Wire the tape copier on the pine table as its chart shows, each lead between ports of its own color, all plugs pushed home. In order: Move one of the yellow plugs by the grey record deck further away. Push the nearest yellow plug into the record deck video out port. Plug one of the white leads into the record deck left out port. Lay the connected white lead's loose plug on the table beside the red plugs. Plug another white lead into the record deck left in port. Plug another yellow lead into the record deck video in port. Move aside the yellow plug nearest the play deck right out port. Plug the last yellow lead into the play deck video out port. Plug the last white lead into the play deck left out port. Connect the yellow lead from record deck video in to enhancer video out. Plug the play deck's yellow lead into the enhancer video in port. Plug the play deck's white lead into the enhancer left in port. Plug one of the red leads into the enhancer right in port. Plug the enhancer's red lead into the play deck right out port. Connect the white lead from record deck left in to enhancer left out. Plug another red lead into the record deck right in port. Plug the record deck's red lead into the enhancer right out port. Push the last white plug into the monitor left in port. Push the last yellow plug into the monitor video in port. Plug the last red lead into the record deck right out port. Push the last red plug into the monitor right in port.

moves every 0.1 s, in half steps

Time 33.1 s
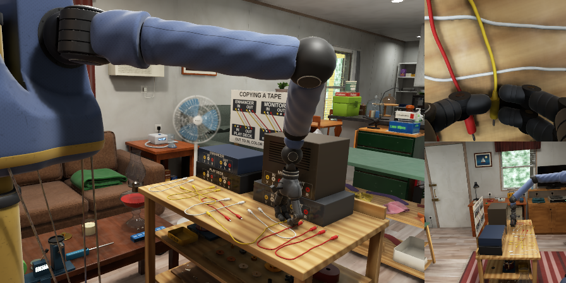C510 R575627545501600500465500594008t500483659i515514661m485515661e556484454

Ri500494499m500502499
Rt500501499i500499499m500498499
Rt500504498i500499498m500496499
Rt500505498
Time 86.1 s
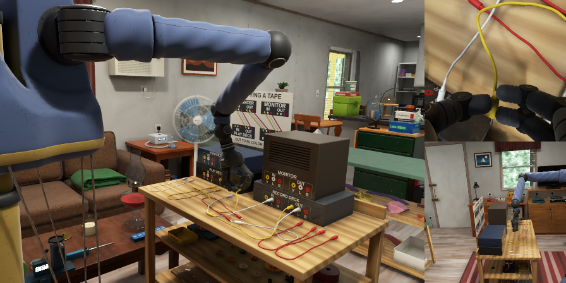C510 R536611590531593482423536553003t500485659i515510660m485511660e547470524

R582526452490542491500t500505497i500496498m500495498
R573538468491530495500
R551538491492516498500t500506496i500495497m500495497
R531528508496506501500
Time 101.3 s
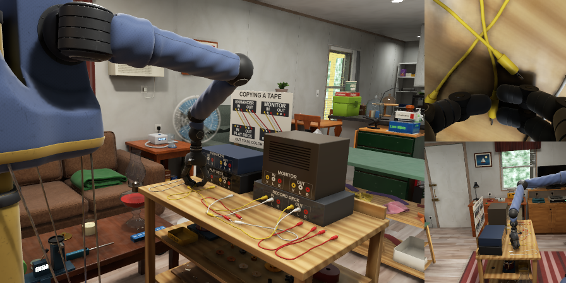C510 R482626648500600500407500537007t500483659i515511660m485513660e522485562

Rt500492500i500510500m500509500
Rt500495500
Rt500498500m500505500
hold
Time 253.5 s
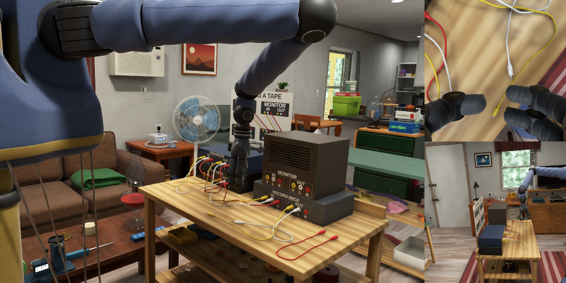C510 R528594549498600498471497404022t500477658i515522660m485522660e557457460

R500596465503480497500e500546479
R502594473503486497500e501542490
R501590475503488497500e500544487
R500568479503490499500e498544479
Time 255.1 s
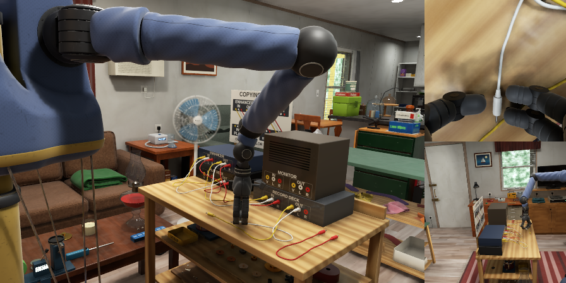C510 R530624541500600500489500401022t500478658i515522660m485522660e557478455

R499514497i500495500m500495500
R497506501t500503500i500495500m500495500
R497502501t500502500i500495500m500495500
Rt500503500i500495500m500495500
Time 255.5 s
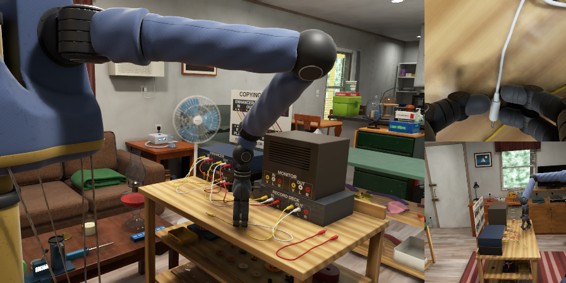C510 R530627540500600500490500401009t500483658i515515660m485515660e557480455

Rt500503500i500495500m500495500
Rt500501500i500495500m500499500
Rt500499500i500499500
Rt500502499i500499499m500498499
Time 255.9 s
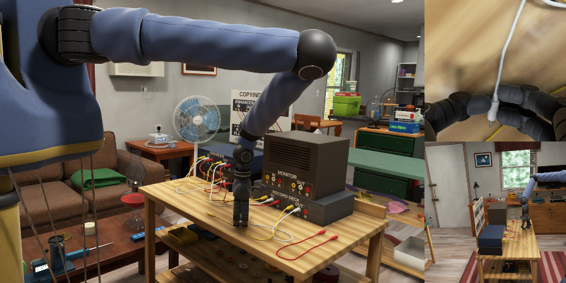C510 R530627540500600500490500401006t500484659i515511660m485512660e557480455

Rt500504498i500498498m500497498
Rm500497499
hold
R498498499i500497499m500496499
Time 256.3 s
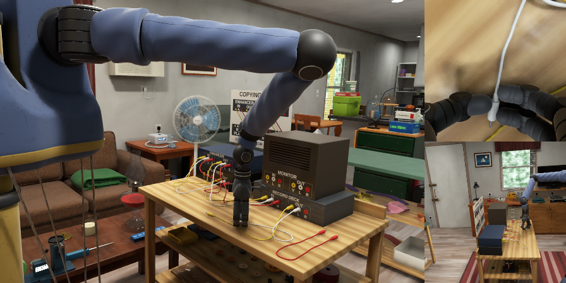C510 R530627540500600500490500401005t500485658i515512660m485512660e557480455

R498484499t500506497i500495498m500495498
R499466502500502500500t500508496i500494497m500493497
R505444512500510500500i500494497
R512430523500522500500
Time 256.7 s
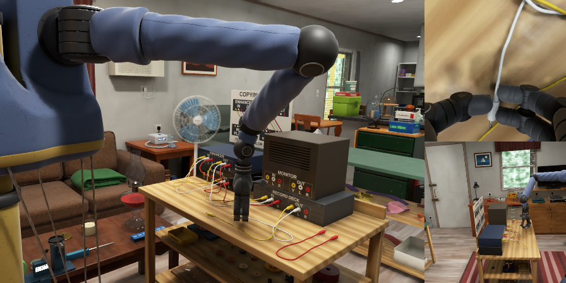C510 R531620541501600501487501401003t500486658i515511660m485511660e557477453

R518434531499540502500
R523448534499556502500i500493497e501478511
R523466534499564502500e504480516
R519476533499566502500
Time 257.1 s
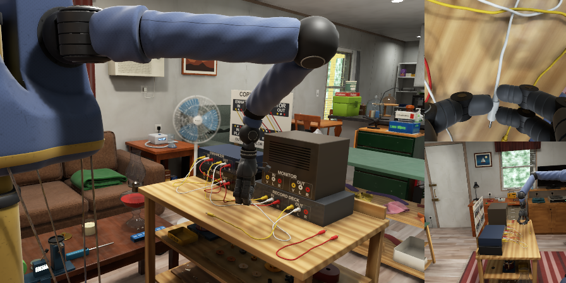C510 R535608548499600501451500413003t500486658i515511660m485511660e557472454

R520480529500566500500
R518480529500566500500t500505498i500496498m500495498
R520480529500566500500t500503499i500498499m500497499
R520480529500566500500e502496515
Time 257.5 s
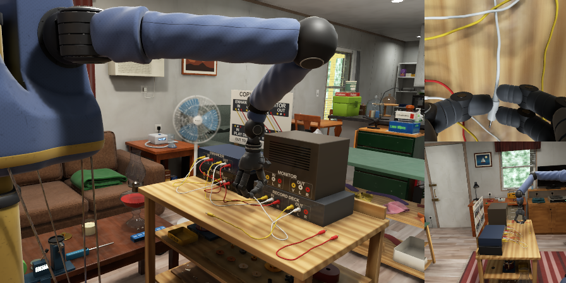C510 R540604554499600501419500442003t500486658i515511660m485512661e557472457

R518480531500566500500e502494515
R518482531501566498500t500504498i500497498m500496498e504496516
R518482529501566498500e500502513
R520478529503566499500e503496511
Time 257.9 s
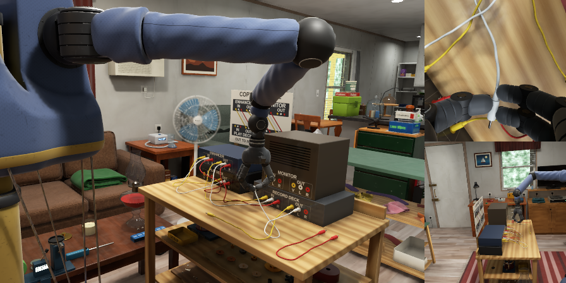C510 R545600561500600502400500494003t500486658i515511660m485512661e558472461

R518480529502566501500t500505497i500496497m500495497e500494513
R518482531502566501500
R520482531501566498500t500506497i500495498m500494497
R520486531501566498500
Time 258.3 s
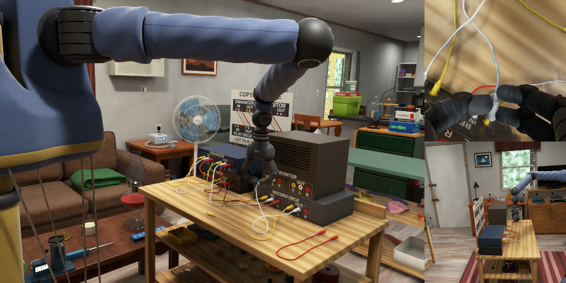C510 R549596567501600502407500536003t500486658i515510660m485511660e558472465

R527496535501560498500t500507496i500494497m500493496
R531508537501548498500e501506538
R529512534501528498500e500500535
R524514524500512500500e500504527
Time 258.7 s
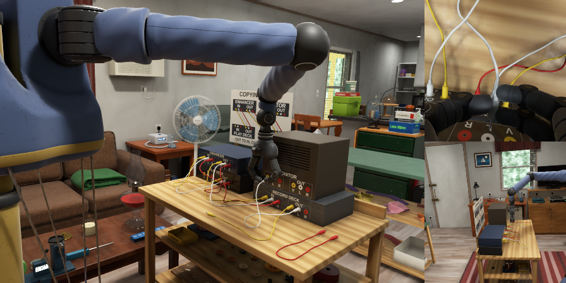C510 R556596575502600502429500571002t500486658i515510660m485511660e558473472

R513508512
R503502503
hold
hold
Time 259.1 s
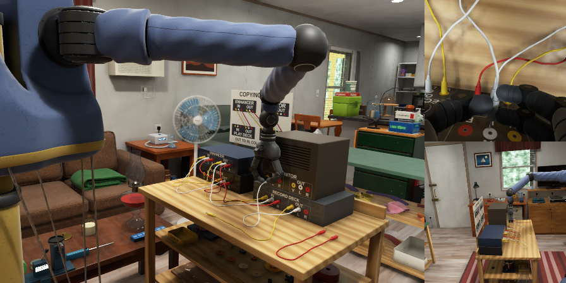C510 R558597577502600502430500572002t500486658i515510660m485511660e558473474

hold
hold
R497500501
R499500504501500498500
R502500507
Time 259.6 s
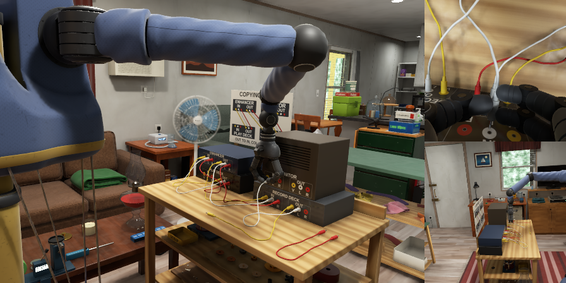C510 R558597578503600502430500572002t500486658i515510660m485511660e558474475

R504500508
R506500506
R505498506503498499500
R501496503503498497500
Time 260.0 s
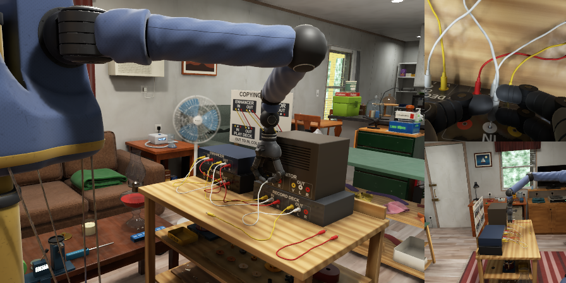C510 R560598579503600502430500572002t500486658i515510660m485511660e558474475

R500494500504500495500
R501494503504500495500
R503494503503500497500
R506494506
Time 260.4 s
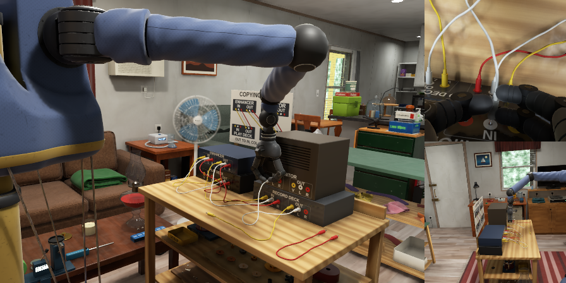C510 R561597579505600505430501571003t500485659i515510660m485511660e558474474

R506496508t500509495i500494497m500493497
hold
hold
R497498501
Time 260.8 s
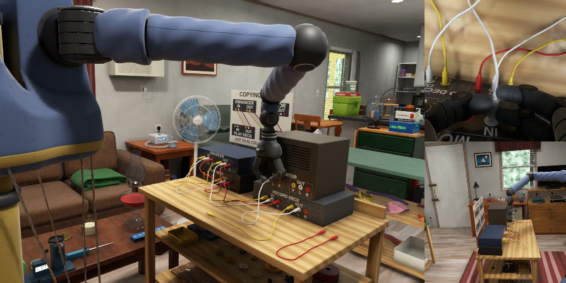C510 R561597580506600505430500571003t500485659i515510660m485511661e558474474

R496500499t500506496i500496498m500495497
R493504496501502496500t500501498i500502499m500501498
R491506495504506495500t500497499i500506500m500505499
R490510493506506495500t500496500i500507501m500506500
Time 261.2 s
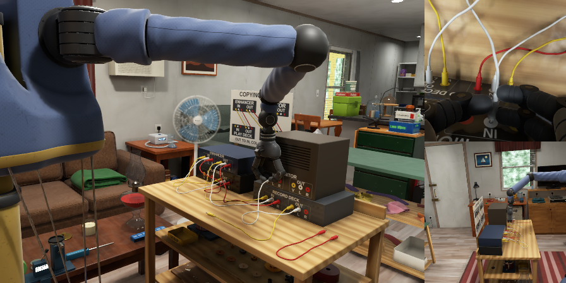C510 R561597579508600506432501573005t500485658i515512659m485512659e558474473

R490510493505506497500t500496501m500506501
R493508496503504497500m500503500
R496502499i500501500m500501500
Rt500501500
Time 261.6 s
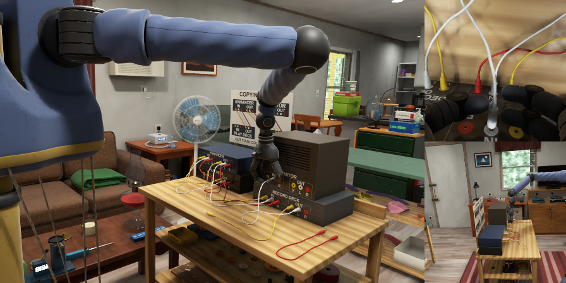C510 R560599579510599508434500575014t500481659i515517660m485517660e558475470

Rt500506500i500495500m500496500
Rm500495500
Rt500505500i500495500m500495500
R498500499t500498500i500494500m500501500
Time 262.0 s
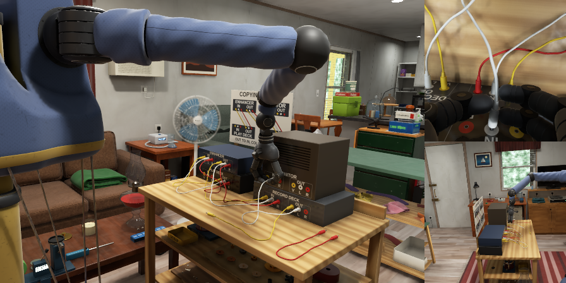C510 R560599579510599508434500575006t500485659i515513661m485514660e558475470

Rt500498499i500494499m500501499
Ri500494499
Ri500494499
Ri500494500
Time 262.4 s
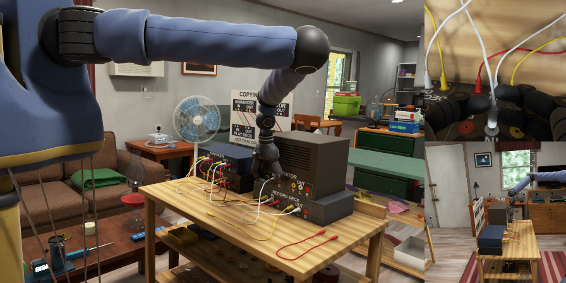C510 R560599579510599508434500575007t500483659i515508661m485515660e558475470

Rt500504498i500498498m500498499
Rt500509496i500495496m500494498
Rt500514493i500491494m500490496
Rt500514493i500490494m500491496
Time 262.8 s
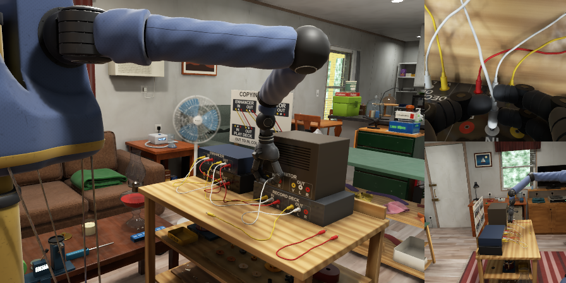C510 R560599578510599508434500575001t500486658i515505659m485513659e558475470

Rm500491496
Rt500512493i500491495
Rt500512493m500490496
hold
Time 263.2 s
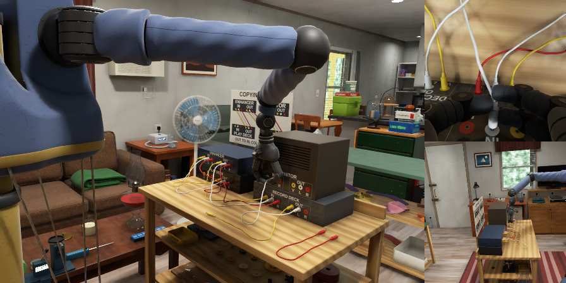C510 R560599578510599508434500575000t500487658i515504659m485513659e558475470

R499500502i500491495
R505498506m500490495
R509496511
R512496514i500491495
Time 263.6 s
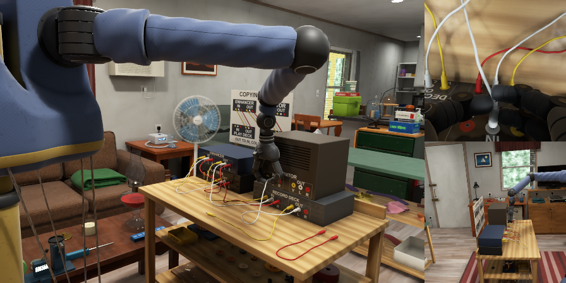C510 R561598579510599508434500575000t500487658i515504659m485513659e558475471

R514498515
R511498512t500513493
hold
hold
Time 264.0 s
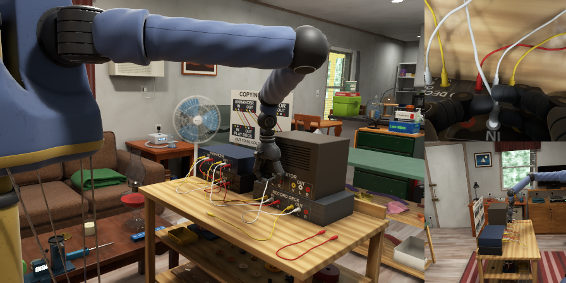C510 R562598580510599508434500575000t500487658i515504659m485513660e558475471

R501498504
R494498500t500512493
R494498500t500507495i500497497m500494496
R494498500t500498499i500509500m500502499
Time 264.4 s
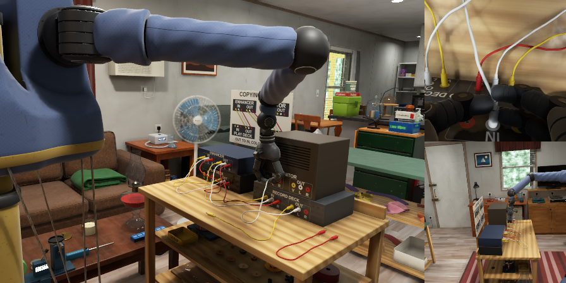C510 R561598580510599508434500575000t500487658i515504659m485513660e558475471

Rt500491500i500516501m500507500
Rt500491501i500515501m500508501
Rt500492501i500511501
Rt500497500i500504500
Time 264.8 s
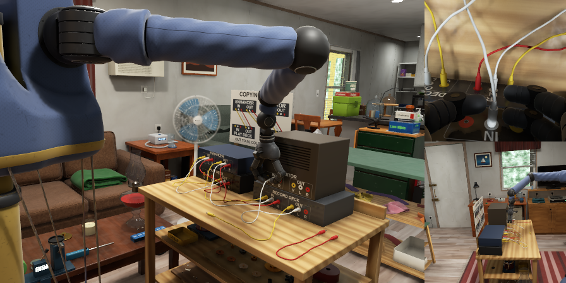C510 R561598580510599508434500575021t500477659i515521660m485520660e558475471

hold
Rt500501500
hold
R495496496
R486482490e500486494
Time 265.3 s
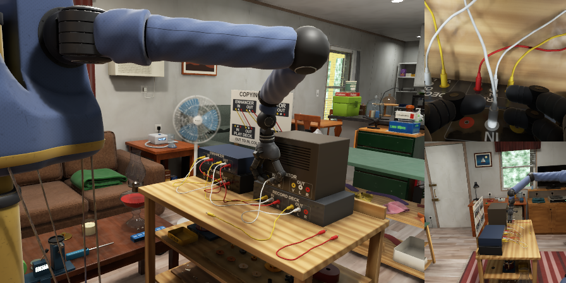C510 R561598579510599508434500575022t500477658i515522660m485521660e558475471

R474466484500498500500
R451456475499486502500
R433460467497472501500
R426472469497454501500
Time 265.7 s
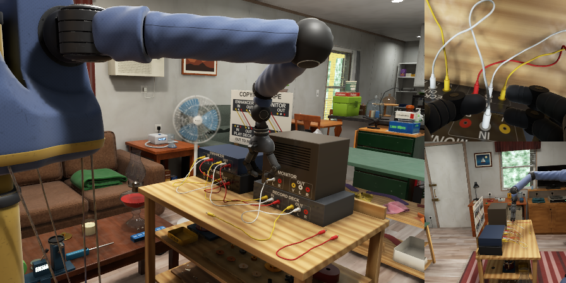C510 R554591575509599509429500570022t500477658i515522660m485521660e558471465

R427488473495440503500
R429498474494436505500
R430500474494434505500
R430502474493434502500
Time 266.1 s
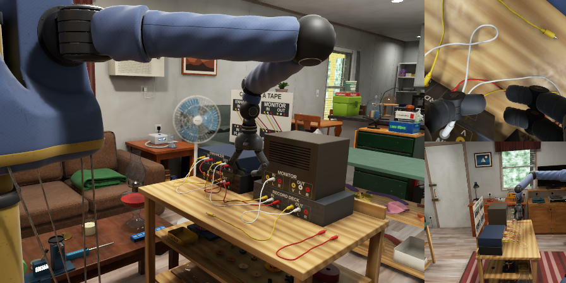C510 R537588568503600509404500527022t500477658i515522660m485521660e558471461

R432502475494434500500
R432500475494434500500e500478506
R431500472493436502500e501474509
R430498474494436500500
